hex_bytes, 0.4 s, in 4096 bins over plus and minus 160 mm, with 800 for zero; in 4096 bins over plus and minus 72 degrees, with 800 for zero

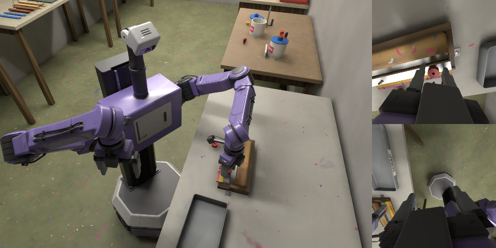R -191 644 447, 0 100 0, -100 0 9, 94. L 175 819 575, 0 100 0, -66 0 -75, 42. Base. Camera 871, 1 70 71, 100 -1 0

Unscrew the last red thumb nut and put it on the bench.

800800800800800800000800800800800800800FFF800800800
